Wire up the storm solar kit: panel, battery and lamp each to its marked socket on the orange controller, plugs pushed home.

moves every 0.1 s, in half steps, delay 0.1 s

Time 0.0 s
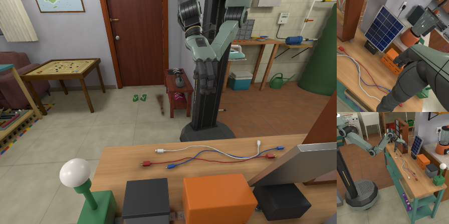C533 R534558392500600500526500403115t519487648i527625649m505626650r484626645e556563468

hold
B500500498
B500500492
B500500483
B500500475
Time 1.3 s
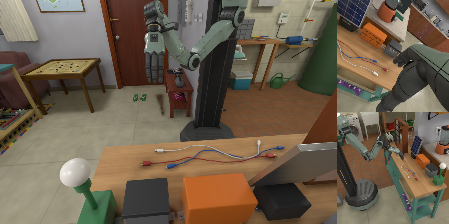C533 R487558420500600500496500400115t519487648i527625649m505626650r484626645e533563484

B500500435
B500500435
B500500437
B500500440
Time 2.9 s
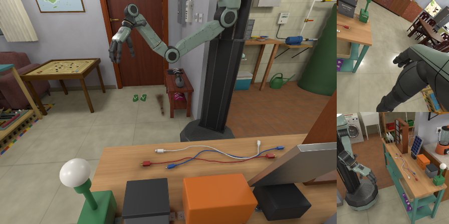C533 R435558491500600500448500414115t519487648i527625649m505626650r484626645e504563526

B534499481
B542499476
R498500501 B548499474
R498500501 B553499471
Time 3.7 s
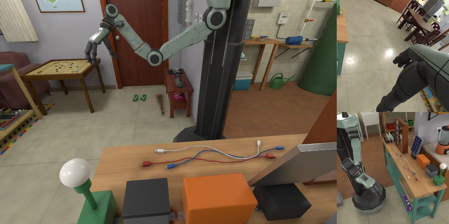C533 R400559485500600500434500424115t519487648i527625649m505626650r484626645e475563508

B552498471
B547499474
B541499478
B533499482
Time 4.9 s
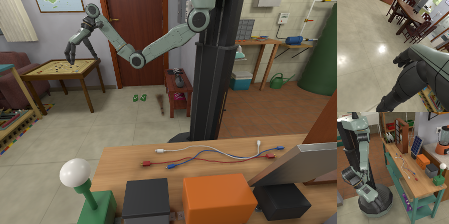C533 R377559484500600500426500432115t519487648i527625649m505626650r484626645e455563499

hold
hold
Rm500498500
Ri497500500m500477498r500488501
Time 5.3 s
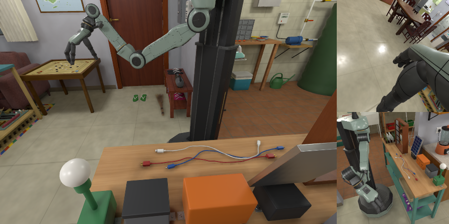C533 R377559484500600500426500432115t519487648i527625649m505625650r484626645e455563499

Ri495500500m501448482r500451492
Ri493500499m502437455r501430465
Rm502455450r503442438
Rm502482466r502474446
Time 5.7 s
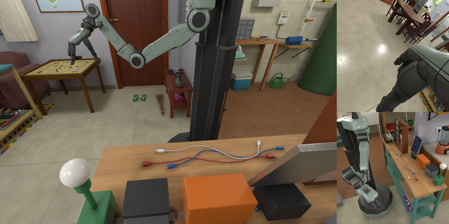C533 R377558484500600500426500432086t519487647i521622649m506562617r485561622e455563499

Rr501496472
Rm500499493r501501492
Ri500501500m500500494r500500498
R499508482t500503501i500497500m500500496
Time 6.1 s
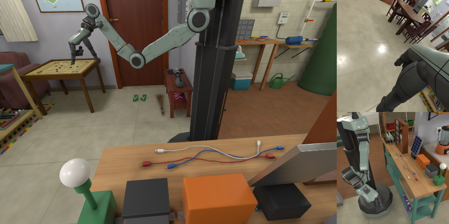C533 R377559484500600500426500432081t520487647i520621650m508553591r487549580e455563499

R496520456501498502500t500507501i500493500
R497532433503494505500t500510501i500491500
R499540416503494505500t500511500i500491500
R501542408503494505500t500510500i500490500
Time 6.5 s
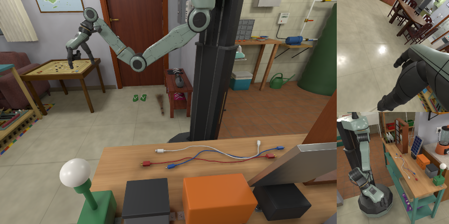C533 R377564473498600501428499430067t520496649i520612650m508553590r486548580e456566494

R504544406503492505500t500510500i500490498
R509544406504492507500t500510500i500490492
R513544405504492507500t500510495i501490486
R519544407502492508500t501511488i502491484
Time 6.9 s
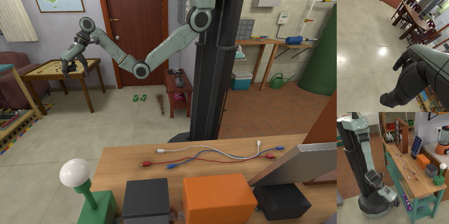C533 R377574452494600504432499426047t520509649i520597644m508553590r486548580e461573481

R521542408502492508500t501509484i502491489
R527542409504492507500t501507486i501491495
R531542409505490509500t501507491i501491499
R535542411503490510500t501509496i501495500
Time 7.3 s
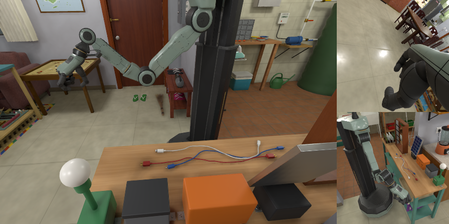C533 R382583431488599507437497422028t521522631i522585631m508553590r486548580e468580470

R539542411503490510500t501510499i501495500
R543540414503490510500i500495500
R547540416503490510500t500502500i500496500
R552540418503488510500t500501500
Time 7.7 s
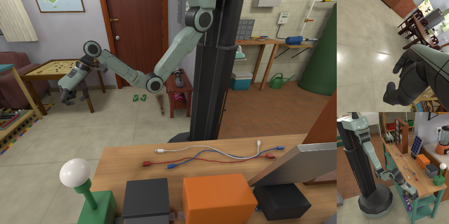C533 R391593411480598508444496417014t522532629i523578631m508553590r486548580e478587461

R556540420504488511500t500502500
R560538423504488511500t500504500
R565536424504488511500t500501499i500498499m500500499
R569534427502486512500t500503498i501495498m500500497r500500497
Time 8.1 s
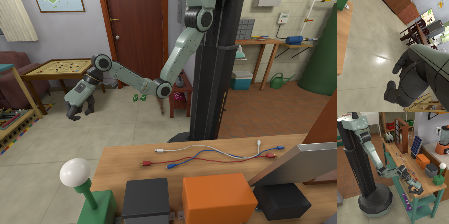C533 R403601393471595510452494412011t522535629i523577631m508553590r486548580e490593455

R571534430502486512500t500501500i500501500m500500501r501500500
R576534434503486514500i500502501m500500501r500500501
R579532437502484515500m500500502
R582530442502484515500
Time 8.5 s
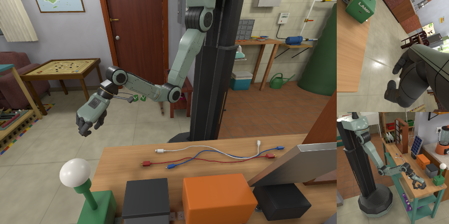C533 R419609378460591509463492408010t522536629i524577631m508553589r487548580e503599453

R584528446503484514500
R588526448502482515500
R593526452502480515500
R594524459500480516500
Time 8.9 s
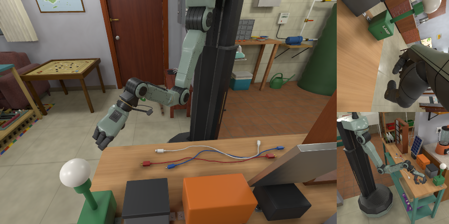C533 R441615364447585504478491403010t522536629i524577631m508553590r486548580e519605455

R596520462500480516500
R599518467500480516500
R601516471498478517500
R601514475499476519500
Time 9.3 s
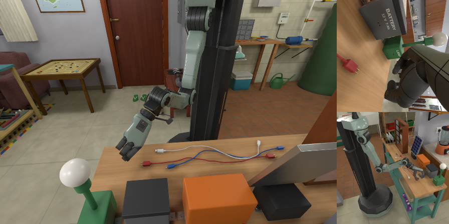C533 R460619357437578496493489401010t522536629i524577631m508553590r486548580e527608460

R602512482499476519500
R603510488496476518500
R603508490495476516500
R596506494497476515500
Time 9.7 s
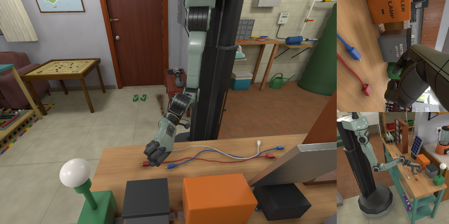C533 R485621352428566480515488402010t522536629i524577631m508553590r486548580e538611472

R585504500497478515500
R571502504495482512500
R555500504496486509500
R533500502498490505500
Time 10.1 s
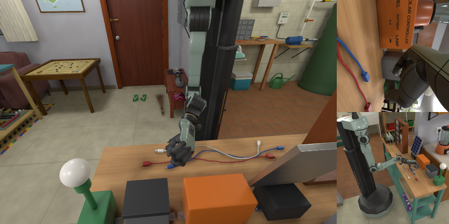C533 R502621352425558468530487406010t522536629i524577631m508553590r486548580e540612480

hold
R502500499
R500500500
hold
R495512503
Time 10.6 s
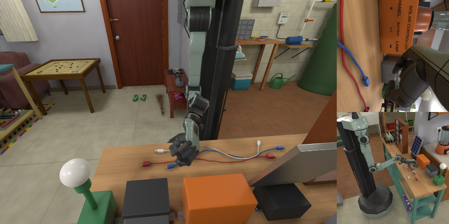C533 R503621351425557467532488406010t522536629i524577631m508553590r486548580e540612481

R490532506
R486546508
R484550509
R488548507
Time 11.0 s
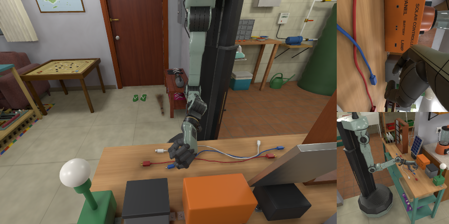C533 R501628353425557467532488406010t522536629i524577631m508553590r486548580e541612484

R493542504500502500500
R497532504
R499524503
R500514500
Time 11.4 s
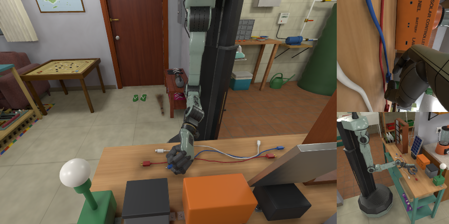C533 R500637354425557468531488406010t522536629i524577631m508553590r486548580e541612485

R500506500
hold
hold
Rt502502500i500498500
Rt501505500i500495500
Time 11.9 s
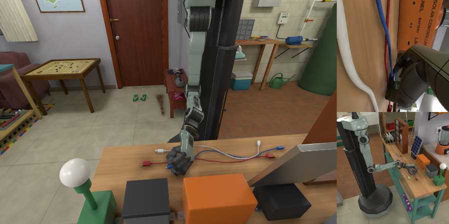C533 R500637354425557467531488406010t521536629i524577631m508553590r486548580e541612485

Ri500495500
Ri500495500
Ri501495500
Ri501495500
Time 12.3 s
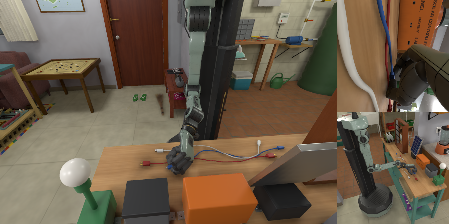C533 R500638354425557467531488406003t521540629i524571631m508553590r486548580e541612485

Rt501499500i500499500
Rt502502499i500497498m500500499r500500499
Rt502505498i501495497m500500496r500500497
Rt502507498i501493497r500500496
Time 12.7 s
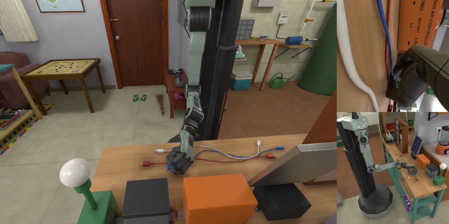C533 R500638354425557467531488406002t521540629i524568631m508553589r486548579e541612485

Rm500500496r500500496
Rm500500496r500500496
Rm500500496r500500497
Ri501494497m500500496r500501497
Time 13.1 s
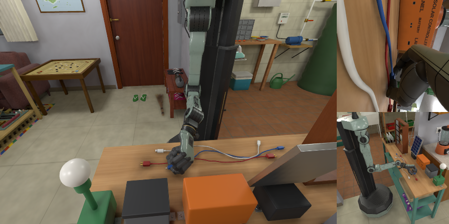C533 R500637354425557467531488406001t521540629i524568631m508553583r486548574e541612485

Rm500500496r500501497
R500500500
R500488500500498500500t502507497m500500497r500501497
R500472500501494502500
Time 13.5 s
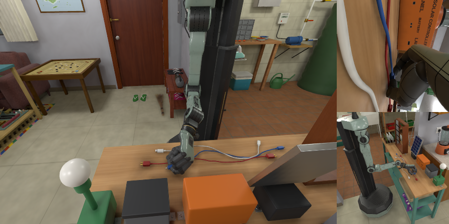C533 R500637354425557467531488406001t521541629i524568631m508553579r486549571e541612485

R506462499501486502500t502505498m500501497r500501498
R517460497501478502500t501503499i501496498m500501499r500501499
R531464494502472503500m500500501r500501501
R544468489502466503500t501504499r500500501
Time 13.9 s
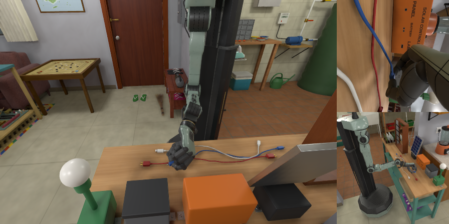C533 R502630353428557460541489410001t522541629i524568631m508554576r486551568e541612486

R552474487502464503500t501505498i501495498m500500501
R554482486504464503500m500501499r500500499
R556488485503464501500t501506497i501494497
R556492485503462501500t501507497
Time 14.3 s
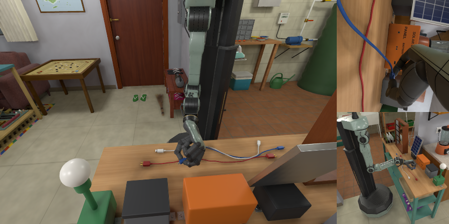C533 R513624350439556443564493424001t522540629i525568631m508554577r486551569e541612486

R556494482504462503500i501493497m500500499r500501499
R556494482502464503500
R556494482501464502500
R555494483503462501500
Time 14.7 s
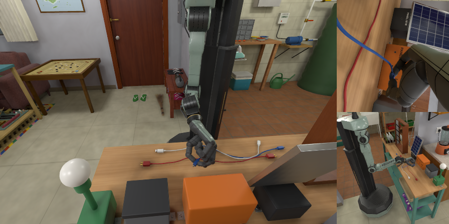C533 R527623345455555430583496444001t522541628i525567631m508554576r486552568e540612482

R555494483504462503500
R553496484504464503500
R548496484503468501500
R542494485503472501500
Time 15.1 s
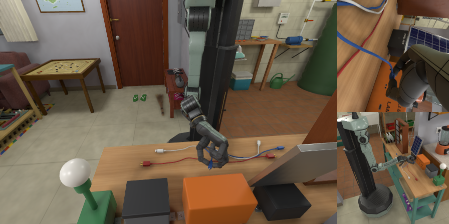C533 R541621341478556420596499472001t521541628i525567631m508554576r486552568e538611472

R533496489503478501500
R523498492503484501500
R513500495503490501500t502505498i501494497
Rt501504499i500496498
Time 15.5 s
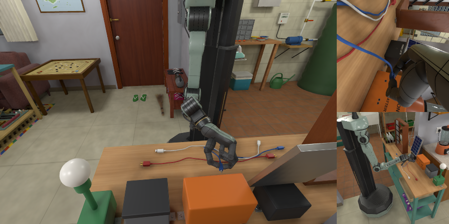C533 R548621339489557419599500486001t521541628i525567631m508554576r486552568e538611467

R501500502t501503499i500497498m500499502r500499502
Rm500499503r500499503
R500502500501498497500t501505498i501495497m500499504r500498503
R499512494501492493500t502508497i502492496r500499502
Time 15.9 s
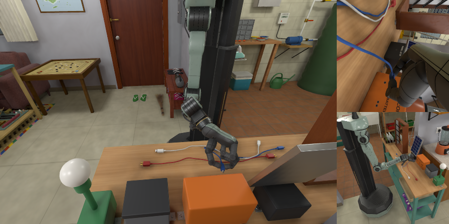C533 R549620339490557419599500488001t522540629i524568631m508553578r486551569e537610466

R498520488501486490500t502512495i502489494m500501500r500500499
R496524481504482486500m500501498r500501498
R500524479503482485500i502488493m500501497
R498520480502484487500r500501498
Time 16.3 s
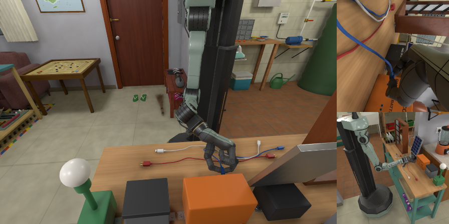C533 R549625335505559419600491499001t522541629i524568631m508554578r486551569e534609459

R500514484503486489500m500500498
R500506484502490492500t502513494i503487493
R500502484500494496500t502512494i502488493
R501500490
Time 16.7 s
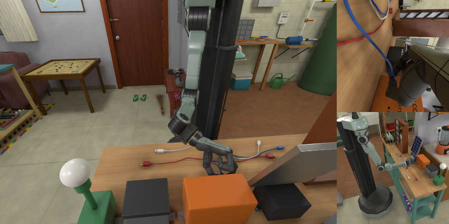C533 R550628332516559421598484508001t522541629i525567631m508554576r486552568e532607454

R501500493
R500500496
R500500496
R502500495
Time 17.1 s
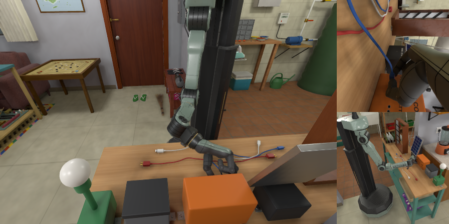C533 R550628330517559421598483509001t522541629i524567631m508554576r486552568e531606451

R501500493
R501500493
R501498493t503514494i503487493
R500500491t502516493i503485491
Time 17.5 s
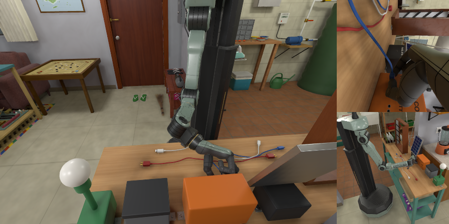C533 R550628329517559421598483509001t522541629i524567631m508554576r486552568e531606450

R499500489t502518491i503483489
Rt503520490i502481488
Rt503522488i502479486
Rt504524486i504477484
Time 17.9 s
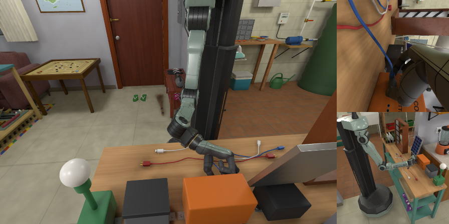C533 R550628329517559421598483509000t522541629i525567631m508554576r486552568e531605450

hold
R500502491
R500502488
R500502484
